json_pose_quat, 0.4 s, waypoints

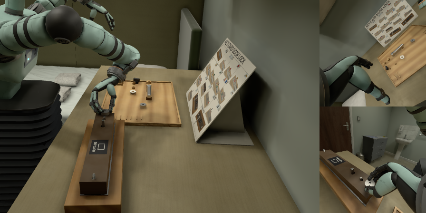R 424 -355 918, 13 -59 -80, -97 -23 1, 16, tips 12 25 104, 20 51 103, 4 56 104. L 384 131 1084, 0 0 -100, -100 0 0, 81, tips 13 10 103, 18 -89 104, 3 -90 105. Base. Camera 474 -1218 1327, 13 90 -41, 99 -12 5
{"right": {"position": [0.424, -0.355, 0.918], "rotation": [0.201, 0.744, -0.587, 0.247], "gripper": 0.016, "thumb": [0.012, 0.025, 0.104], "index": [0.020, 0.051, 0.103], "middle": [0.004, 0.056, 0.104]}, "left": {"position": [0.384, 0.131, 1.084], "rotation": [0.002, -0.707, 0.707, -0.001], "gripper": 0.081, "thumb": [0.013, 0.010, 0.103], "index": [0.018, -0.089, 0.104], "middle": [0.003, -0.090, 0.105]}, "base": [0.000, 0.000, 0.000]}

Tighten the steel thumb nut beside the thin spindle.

{"right": {"position": [0.425, -0.356, 0.916], "rotation": [0.232, 0.645, -0.696, 0.214], "gripper": 0.001, "thumb": [0.016, 0.055, 0.090], "index": [0.018, 0.043, 0.100], "middle": [0.004, 0.039, 0.097]}, "base": [0.000, 0.000, 0.001]}
